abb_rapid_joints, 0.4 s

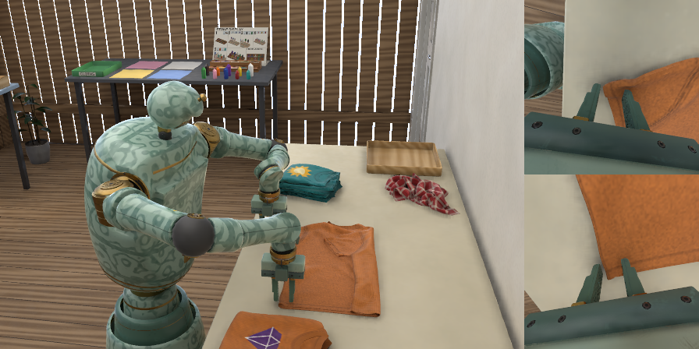R joints 110 28 -112 100 -112 85 -56, 511 -120 23, 0 0 -100, 98 20 0, 31. L joints 69 54 -69 140 115 -124 44, 353 204 23, 0 0 -100, 98 19 0, 35. Torso joints 222. Base. Camera 915 -1287 919, -33 85 -40, 93 35 -3
T_ROB_R: MoveAbsJ [110.3,28.3,-111.5,100.1,-111.6,84.6,-56.0], vmax, fine, tool0;
T_ROB_R: g_MoveTo 30.6;
T_ROB_L: MoveAbsJ [68.6,54.5,-68.5,139.8,114.9,-124.1,44.3], vmax, fine, tool0;
T_ROB_L: g_MoveTo 34.8;
Set_torso [222.1];
Set_base [0.0,0.0,0.0];

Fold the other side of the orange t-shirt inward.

T_ROB_R: MoveAbsJ [109.7,28.5,-111.4,99.8,-111.7,83.9,-56.0], vmax, fine, tool0;
T_ROB_L: MoveAbsJ [68.4,54.1,-69.1,139.4,114.3,-124.5,44.5], vmax, fine, tool0;
Set_base [-0.2,0.0,0.0];
